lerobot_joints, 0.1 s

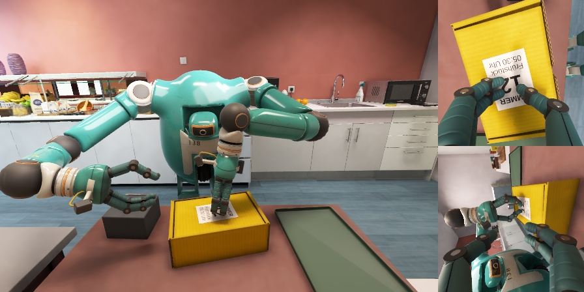R joints 43 56 -22 87 -47 79 -72, 458 -165 980, -13 95 -27, -6 -28 -96, 45, tips 0 -32 145, 12 31 147, -12 31 147. L joints 77 34 -55 100 -106 92 -120, 448 0 901, 3 -19 -98, -96 26 -8, 18, tips 0 17 144, 12 -19 146, -12 -18 145. Torso joints 465. Base. Camera 889 -68 1212, -94 15 -31, 17 99 -3
{"right_j1.pos": 43.0, "right_j2.pos": 55.5, "right_j3.pos": -21.5, "right_j4.pos": 86.9, "right_j5.pos": -47.4, "right_j6.pos": 78.6, "right_j7.pos": -72.3, "right_grip.pos": 36, "right_thumb_x.pos": 0.0, "right_thumb_y.pos": -31.7, "right_thumb_z.pos": 145.3, "right_index_x.pos": 11.5, "right_index_y.pos": 30.9, "right_index_z.pos": 146.6, "right_middle_x.pos": -11.5, "right_middle_y.pos": 30.8, "right_middle_z.pos": 146.9, "left_j1.pos": 77.1, "left_j2.pos": 33.8, "left_j3.pos": -54.8, "left_j4.pos": 100.0, "left_j5.pos": -106.3, "left_j6.pos": 91.9, "left_j7.pos": -120.0, "left_grip.pos": 15, "left_thumb_x.pos": 0.0, "left_thumb_y.pos": 17.1, "left_thumb_z.pos": 144.0, "left_index_x.pos": 11.5, "left_index_y.pos": -19.0, "left_index_z.pos": 146.1, "left_middle_x.pos": -11.5, "left_middle_y.pos": -17.9, "left_middle_z.pos": 145.3, "t1.pos": 465.4, "forward.pos": 0.0, "left.pos": 0.0, "turn_left.pos": 0.0}

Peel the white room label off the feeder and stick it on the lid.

{"right_j1.pos": 43.1, "right_j2.pos": 55.5, "right_j3.pos": -21.5, "right_j4.pos": 86.9, "right_j5.pos": -47.4, "right_j6.pos": 78.7, "right_j7.pos": -72.3, "right_grip.pos": 36, "right_thumb_x.pos": 0.0, "right_thumb_y.pos": -31.7, "right_thumb_z.pos": 145.2, "right_index_x.pos": 11.5, "right_index_y.pos": 31.2, "right_index_z.pos": 146.5, "right_middle_x.pos": -11.5, "right_middle_y.pos": 30.9, "right_middle_z.pos": 146.8, "left_j1.pos": 75.5, "left_j2.pos": 36.8, "left_j3.pos": -54.4, "left_j4.pos": 101.8, "left_j5.pos": -105.7, "left_j6.pos": 91.8, "left_j7.pos": -121.2, "left_grip.pos": 18, "left_thumb_x.pos": 0.0, "left_thumb_y.pos": 20.5, "left_thumb_z.pos": 145.2, "left_index_x.pos": 11.5, "left_index_y.pos": -18.2, "left_index_z.pos": 146.2, "left_middle_x.pos": -11.5, "left_middle_y.pos": -18.6, "left_middle_z.pos": 146.5, "t1.pos": 465.0, "forward.pos": 0.0, "left.pos": -0.1, "turn_left.pos": 0.0}
